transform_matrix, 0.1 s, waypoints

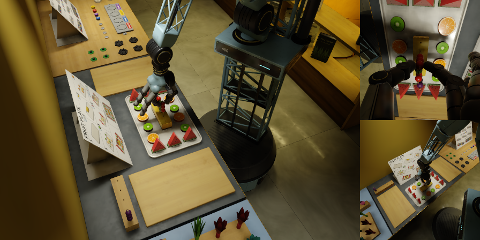R 528 -147 150, -2 -1 -100, 87 -49 -1, 15, tips 0 -21 176, 30 106 170, 0 17 178, -30 114 166. Base. Camera 1249 510 1129, -52 -41 -75, -61 79 0
matrix: 0.490 0.871 -0.021 0.528 0.871 -0.490 -0.008 -0.147 -0.018 -0.015 -1.000 0.150; gripper: 0.015; thumb: 0.000 -0.021 0.176; index: 0.030 0.106 0.170; middle: 0.000 0.017 0.178; ring: -0.030 0.114 0.166
base: 0.000 0.000 0.000

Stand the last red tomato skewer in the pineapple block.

matrix: 0.490 0.871 -0.021 0.528 0.871 -0.491 -0.008 -0.148 -0.018 -0.014 -1.000 0.129; gripper: 0.000; thumb: 0.000 -0.015 0.174; middle: 0.000 0.010 0.176
base: 0.001 0.000 0.000
